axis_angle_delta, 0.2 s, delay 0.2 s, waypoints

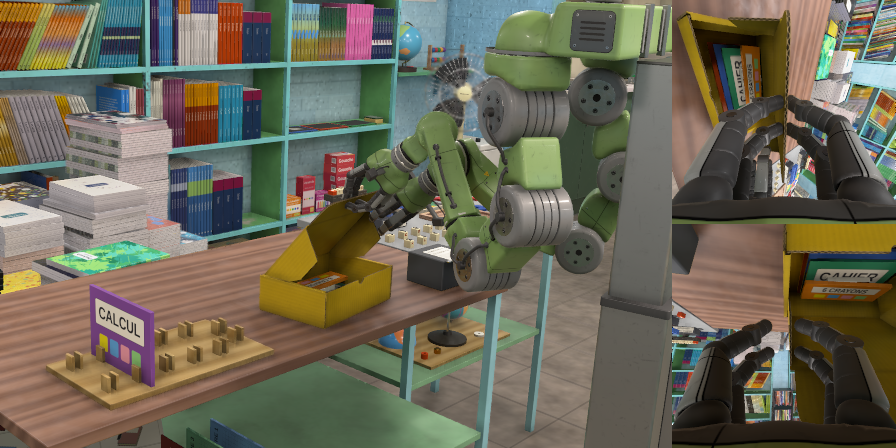R 517 -139 178, 73 -4 -69, 2 100 -4, 24, tips 18 -20 147, 18 20 147, -18 20 147, -18 -20 146. L 513 4 254, 74 -3 -67, 67 -3 74, 0, tips 18 7 146, 18 -6 146, -18 -6 146, -18 7 146. Base. Camera -445 1568 675, 52 -82 -25, -84 -55 4

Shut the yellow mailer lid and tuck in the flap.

right position: 1.0 -6.8 0.6; rotation: 0.01 0.11 -0.99 5.0; gripper: 3.1; thumb: 0.0 -0.4 0.0; index: 0.0 0.3 0.0; middle: 0.0 0.3 0.0; ring: 0.0 -0.3 0.0
left position: -0.5 0.0 -0.4; rotation: -0.02 -1.00 0.00 2.5; thumb: 0.0 -1.5 -0.8; index: 0.0 2.1 -1.2; middle: 0.0 2.2 -1.2; ring: 0.0 -2.2 -1.3
base: 0.0 0.0 0.0
